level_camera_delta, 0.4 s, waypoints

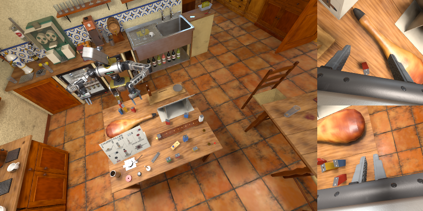R -911 1086 798, 16 87 -47, -95 1 -31, 16. L -390 1141 814, 18 94 -30, -61 -13 -78, 85. Base. Camera 1421, -12 83 54, 99 14 0

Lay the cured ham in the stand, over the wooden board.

R501500499500500499500 L521584461492439502500 B500500500
